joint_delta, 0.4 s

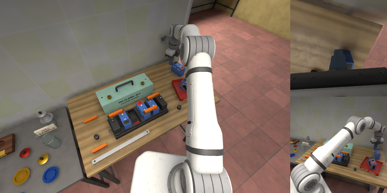R joints -7 57 55 0 67 -51, 768 90 812, 0 0 -100, 85 -53 0, 0. Torso joints 387. Base. Head 8 53. Camera -3 160 1410, 60 9 -79, 14 -99 0

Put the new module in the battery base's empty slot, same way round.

R505527446500527574549 B500500500 E499500
